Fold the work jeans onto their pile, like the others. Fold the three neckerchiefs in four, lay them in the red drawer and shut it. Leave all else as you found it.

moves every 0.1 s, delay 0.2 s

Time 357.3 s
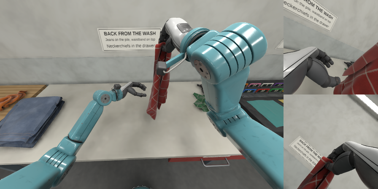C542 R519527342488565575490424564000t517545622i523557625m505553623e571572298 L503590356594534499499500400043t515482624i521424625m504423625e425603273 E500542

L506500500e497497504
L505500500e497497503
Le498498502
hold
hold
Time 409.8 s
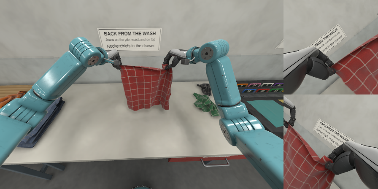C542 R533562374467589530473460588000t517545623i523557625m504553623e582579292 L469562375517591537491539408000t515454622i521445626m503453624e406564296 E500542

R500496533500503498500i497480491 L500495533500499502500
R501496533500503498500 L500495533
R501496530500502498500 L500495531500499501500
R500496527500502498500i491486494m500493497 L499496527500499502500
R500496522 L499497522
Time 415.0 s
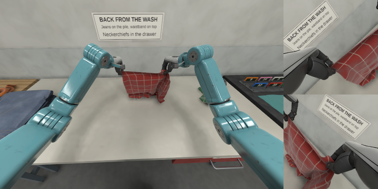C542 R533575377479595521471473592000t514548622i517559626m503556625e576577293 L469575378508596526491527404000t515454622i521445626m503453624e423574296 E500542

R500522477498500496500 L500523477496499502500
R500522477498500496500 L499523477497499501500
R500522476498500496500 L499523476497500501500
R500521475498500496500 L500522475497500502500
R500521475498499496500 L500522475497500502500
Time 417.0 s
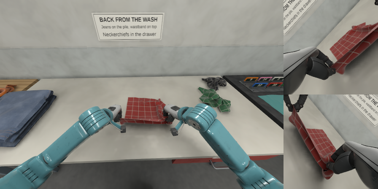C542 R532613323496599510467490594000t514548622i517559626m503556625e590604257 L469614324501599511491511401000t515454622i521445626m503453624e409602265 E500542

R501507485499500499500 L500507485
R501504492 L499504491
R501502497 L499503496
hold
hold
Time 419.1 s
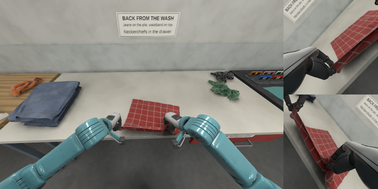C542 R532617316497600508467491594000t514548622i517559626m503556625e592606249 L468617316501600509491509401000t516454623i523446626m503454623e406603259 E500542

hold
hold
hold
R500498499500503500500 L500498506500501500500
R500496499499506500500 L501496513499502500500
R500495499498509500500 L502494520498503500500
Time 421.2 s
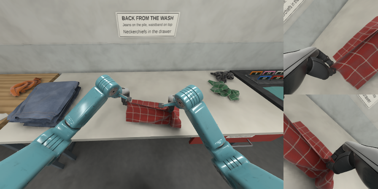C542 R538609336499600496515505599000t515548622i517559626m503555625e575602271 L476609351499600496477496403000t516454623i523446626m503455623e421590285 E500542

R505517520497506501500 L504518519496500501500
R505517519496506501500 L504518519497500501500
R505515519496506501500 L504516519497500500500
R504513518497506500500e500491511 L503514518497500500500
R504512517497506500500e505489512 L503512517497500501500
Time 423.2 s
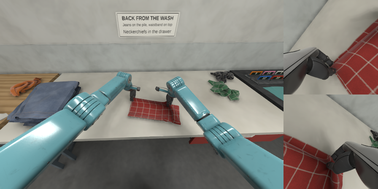C542 R544628364488597479546524585000t515548622i517559626m503555625e570587287 L483629378495597476477476406000t516454622i523446626m503454623e455563300 E500542

R502501501t502507497i503486495m501497498
R502502501t500491502i502498499m501504500
R503502501500501500500t498484502i500503499m500508501
R504501502500503500500t498485502i501503499
R504500502500505500500t499486501i501508500m500507501
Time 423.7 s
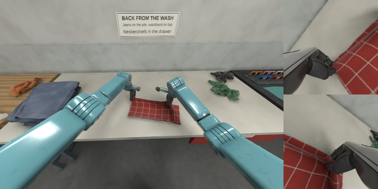C542 R545628364488597479546524585000t516543623i520558625m504556624e570587287 L482629378495597476477476406000t516454622i523447626m503454623e455563300 E500542

R503499502500506500500t500495500i500504500m500503500
R504499502500506500500t500495500i500506500m500505500
R505499502500507500500t500497500m500504500
R504499501500507500500t500495500i500506500m500506500
R502498501500506500500t500496500
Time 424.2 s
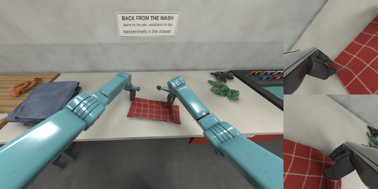C542 R548628365486597480554524581023t515528624i521566625m504566625e570587288 L482629378495597476478476406000t516454622i523447626m503454623e455563300 E500542

Rt500496500i500504500m500504500
R500498500500502500500t500496500i500503500m500503500
R500497500
R500496500m500502500
R500495500
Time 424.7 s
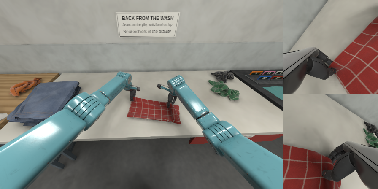C542 R548627365485597481560524576036t515521624i521572625m504572625e569586288 L482629378495597476478476406000t516454622i523447626m503454623e454563300 E500542

R500495500t500499500i500501500
R500495500m500501500
R500496500t500499500i500501500
R500497500
R500498500
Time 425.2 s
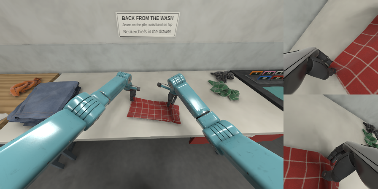C542 R548625365485597481560524576038t515520624i521573625m504574625e569586289 L482629378495597476478476406000t516454622i523447626m503454623e455563300 E500542

hold
hold
hold
R502492500t501498500i500502500m500502500
R503483500501499499500t501496500i500503500m500503500
R507479500503495498500i500503500m500503500
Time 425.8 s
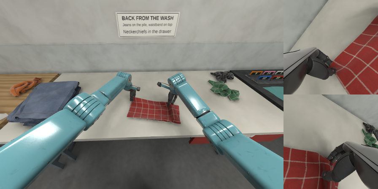C542 R548624365485597481560524576039t515520624i521574625m504574625e569585289 L482629378495597476478476406000t516454622i523447626m503454623e455563300 E500542

R511480500505490497500i500503500m500502500
R517484500506487496500t500498500m500502500
R520488502507486496500t500498500i500502500m500502500
R521493503506488496500
R518497502505490497500
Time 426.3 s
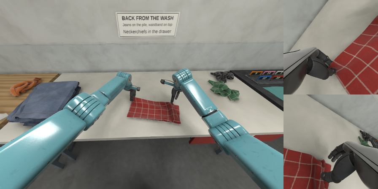C542 R553615365491599486551517584047t515516624i521578625m504578625e575585288 L482629378495597476477476406000t516454622i523447626m503454623e455563300 E500542

R511499501
hold
hold
hold
hold
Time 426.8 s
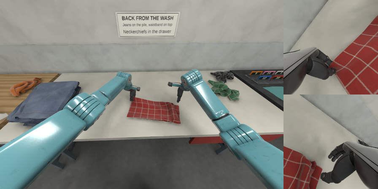C542 R561613367497600492539508592049t515515624i521579625m504579625e582586285 L482629378495597476478476406000t516454622i523447626m503454623e454563300 E500542

R498503505504500499500
R496507511507501497500
R494510516511501495500
R494512518513501494500
R494513515515502494500
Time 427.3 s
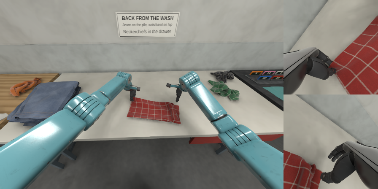C542 R560615371501600501540499591049t515515624i521579625m504579625e581587284 L482629378495597476478476406000t516454622i523447626m503454623e455563300 E500542

R495512511515502494500
R497512507512501495500
R499512503509500496500
R499512500505500498500
R500511500e501502497
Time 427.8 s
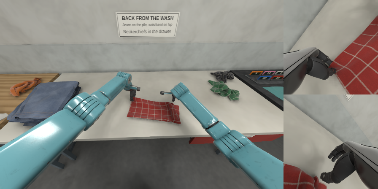C542 R558622377511597523541475588049t515515624i521579625m504579625e579592281 L482629378495597476478476406000t516454622i523447626m503454623e455563300 E500542

R500511500e501500499
R501510500
R500508500
R500505500
hold
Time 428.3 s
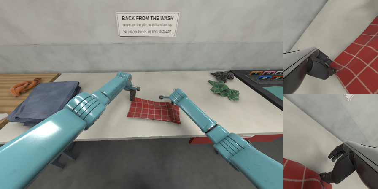C542 R558627377511596525541473587049t515515624i521579625m504579625e579593280 L482629378495597476478476406000t516454622i523447626m503454623e455562300 E500542

R500501500
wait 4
R500501500
R500502500
hold
R500502500
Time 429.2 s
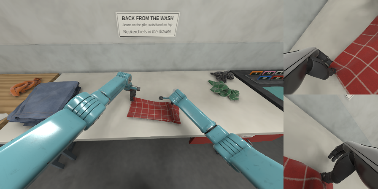C542 R558628377511596525541473587049t515515624i521579625m504579625e578593279 L482629378495597476478476406000t516454622i523447626m503454623e455562300 E500542

R500502500
R500502500
R500502500
hold
hold
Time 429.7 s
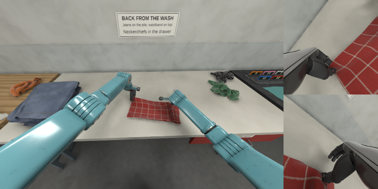C542 R558629377511596525541473587049t515515624i521579625m504579625e578594279 L482629378495597476478476406000t516454622i523447626m503454623e455562300 E500542

Rt500499501
R503501498
R506501497
R508502497
R508502497
R508502496500500499500
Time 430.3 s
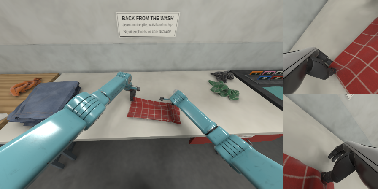C542 R559629377511596525541473587049t516515625i521579625m504579625e579594279 L482629378495597476478476406000t516454622i523447626m503454623e455562300 E500542

R508502496t499498500
R508502496
R508502497t498498500
R508502497
R508502497
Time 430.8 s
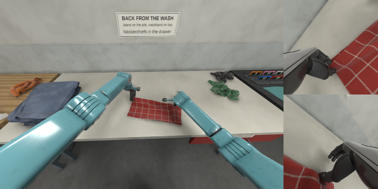C542 R563629375511596525541473587049t516515625i521579625m504579625e582595277 L482629378495597476478476406000t516454622i523447626m503454623e455562300 E500542

R509502496t498498499
R508502496
R505502498
hold
hold
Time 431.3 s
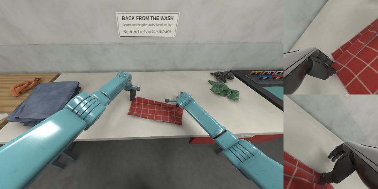C542 R566629373511596525541473587050t515514624i521579625m504579625e585595275 L482629378495597476477476406000t516454622i523447626m503454623e455562300 E500542

R501495500
R502488500t498499501
R502482500t499500501
R503481499t501501500
R506481499
R510482498t501501500
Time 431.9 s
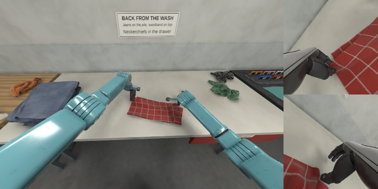C542 R567625373512596525541473587051t514513624i521579625m504579625e586594275 L482629378495597476478476406000t516454622i523447626m503454623e455562300 E500542

R515482496
R519484495
R521487495
R521490495
R519493495
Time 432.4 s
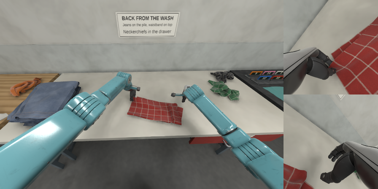C542 R573615371512596525541473587050t515514624i521579625m504579625e591592274 L482629378495597476478476406000t516454622i523447626m503454623e455562300 E500542

R515495496
R508498498
R503499500
hold
hold
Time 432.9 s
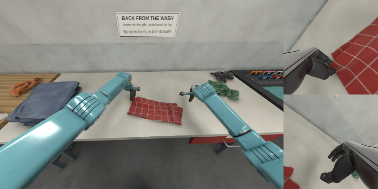C542 R581612369512596525541473587050t515514624i521579625m504579625e597590271 L482629378495597476478476406000t516454622i523447626m503454623e455562300 E500542

R492500498498500501500
R484501496495499502500i500501500m500501500e495498507
R476503495493499503500e491498510
R473505494491499504500t500499500
R471505493490498504500
R473505494490498504500i500501500
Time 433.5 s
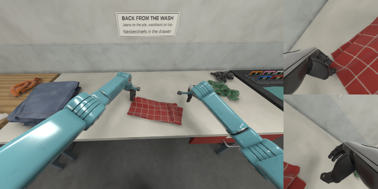C542 R576612368509598519541479589051t515514624i521580625m504580625e595589274 L482629378495597476478476406000t516454622i523447626m503454623e455563300 E500542

R476506495491498504500
R479507495491498504500m500501500
R482507496490498504500
R485507497490498504500t500499500
R489507498491499504500
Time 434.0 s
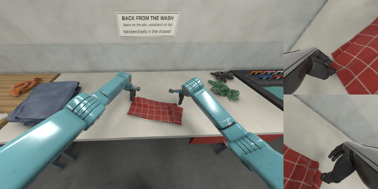C542 R562616364501600502538497592052t515514624i521580625m504580625e587589279 L482629378495597476478476406000t516454622i523447626m503454623e455563300 E500542

R492507499492499503500
R496508500494499502500
R498509501496499502500
R500509501
R501509500
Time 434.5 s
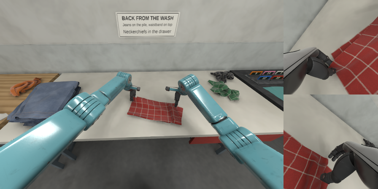C542 R557620363496599487536514592053t515513624i521581625m504581625e582588283 L482629378495597477478476406000t516454622i523447626m503454623e455563300 E500542

R501510499
R500511500
R500511500
R500510500
R500508500
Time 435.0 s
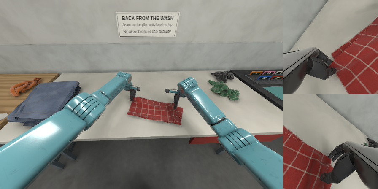C542 R556625363494599486535516592053t515513624i521581625m504581625e582589282 L482629378495597476478476406000t516454622i523447626m503454623e455563300 E500542

R500506500
hold
hold
hold
R500501500
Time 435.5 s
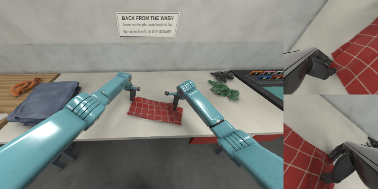C542 R557628363494599486535516592053t515513624i521581625m504581625e581590282 L482629378495597476478476406000t516454622i523447626m503454623e455563300 E500542

R500502500
R500502500
R500502500
R500502500
R500502500
R500502500
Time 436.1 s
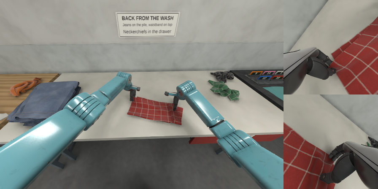C542 R557629363494599486535515592053t515513624i521581625m504581625e581590281 L482629378495597476478476406000t516454622i523447626m503454623e455563300 E500542

R500502500
hold
hold
hold
R502501503
R505502507
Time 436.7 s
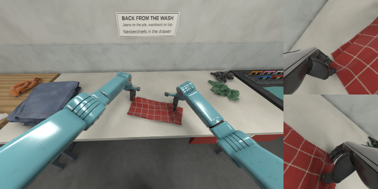C542 R557630363494599486535515592053t515513624i521581625m504581625e581591281 L482629378495597476478476406000t516454622i523447626m503454623e455563300 E500542

R507502509
R507502508m500502500
R507502508i500501501
R507501508
R507502508i500502501m501503501
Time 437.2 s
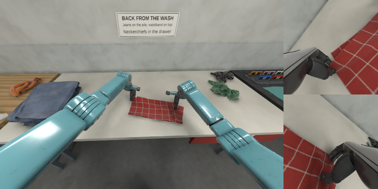C542 R559630366494599486535515592052t515513624i521580625m504580625e581589283 L482629378495597477478476406000t516454622i523447626m503454623e455563300 E500542

R507502508m500501501
R508502509i499504500
R508502508i499504500
R506502505i499505500
Rm500501500
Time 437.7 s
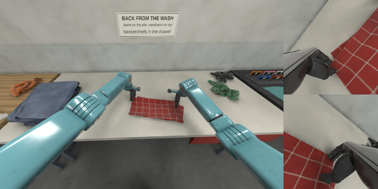C542 R562630371494599486535515592052t515513624i521579626m504581625e580586285 L483629378495597477477476406000t516454622i523446626m503455623e455563300 E500542

hold
hold
R502502502i499504499
R502502506
R502502509
R501502510i500503500
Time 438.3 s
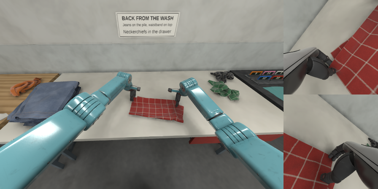C542 R563630372494599486535515592054t515513624i521582625m504581625e579585286 L483629378495597477477476406000t516454622i523447626m503455623e455563300 E500542

R500502510
R501502510m499502500
R501502508i501502501
Ri501501501
R501502501
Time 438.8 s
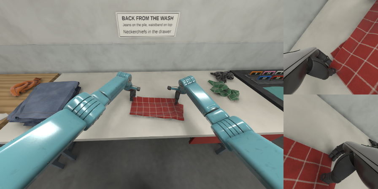C542 R563630377494599486535515592054t515513624i521583625m504581625e576581290 L482629378495597477478476406000t516454622i523446626m503455623e455563300 E500542

hold
Rm501499500
hold
R501503499502500499500
R502504498505500497500
R502505497506500497500
R502505498506500497500i499502500
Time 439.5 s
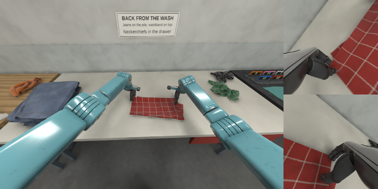C542 R563630378495599487535514593054t515513624i521581626m504581625e575581290 L482629378495597476478476406000t516454622i523446626m503455623e455563300 E500542

R502505498506500497500
R502505498506500497500
R502504498
Ri499502500
R501503499500500500500i500499500
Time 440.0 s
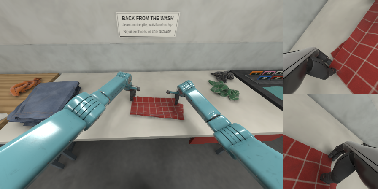C542 R564631378500600500535499594054t515513624i521582626m504581625e579587285 L482629378495597476477476406000t516454622i523447626m503455623e455563300 E500542

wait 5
Ri500499500
R501504500t499499500
hold
hold
hold
hold
Rt499500500
hold
Ri500500499
hold
Rt499503500i500497500m500498500
R500504498t500510499i500494500m500497500
R500504496t501520497i500488499m500494499
